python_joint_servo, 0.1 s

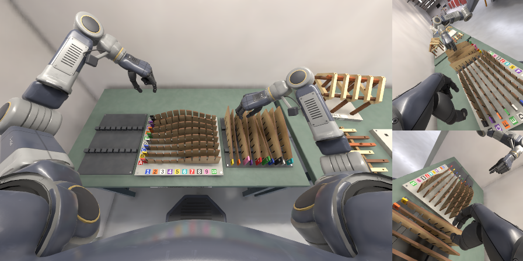R joints 56 61 -64 84 90 -90 -71, 492 -228 185, 14 0 -99, 0 100 0, 16, tips 15 32 124, 24 62 125, 6 63 125, -9 40 66, -22 39 59. L joints 40 85 -66 60 109 -96 -67, 548 209 289, -2 0 -100, 0 100 0, 28, tips 15 -17 125, 15 -77 125, 6 -44 74, -10 -40 66, -22 -39 60. Torso joints 672. Base. Head 0 57. Camera 103 1 664, 54 0 -84, 0 -100 0
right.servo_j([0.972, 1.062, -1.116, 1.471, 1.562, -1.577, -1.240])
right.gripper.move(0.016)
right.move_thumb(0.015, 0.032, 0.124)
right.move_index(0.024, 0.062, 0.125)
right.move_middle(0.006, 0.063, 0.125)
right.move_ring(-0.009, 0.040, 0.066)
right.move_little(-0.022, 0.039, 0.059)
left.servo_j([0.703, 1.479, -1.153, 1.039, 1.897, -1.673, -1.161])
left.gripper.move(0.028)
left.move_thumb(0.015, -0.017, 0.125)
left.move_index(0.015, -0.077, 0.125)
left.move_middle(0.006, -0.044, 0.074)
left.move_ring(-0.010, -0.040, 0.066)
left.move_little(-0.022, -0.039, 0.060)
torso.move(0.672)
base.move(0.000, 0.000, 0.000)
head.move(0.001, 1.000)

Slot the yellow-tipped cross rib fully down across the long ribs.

right.servo_j([1.017, 0.948, -1.186, 1.620, 1.458, -1.497, -1.197])
right.move_thumb(0.015, 0.031, 0.124)
right.move_middle(0.006, 0.062, 0.125)
right.move_little(-0.021, 0.039, 0.060)
left.servo_j([0.625, 1.484, -1.159, 1.027, 1.891, -1.642, -1.099])
left.gripper.move(0.016)
left.move_thumb(0.015, -0.026, 0.125)
left.move_index(0.015, -0.066, 0.125)
left.move_ring(-0.010, -0.040, 0.067)
left.move_little(-0.021, -0.038, 0.060)
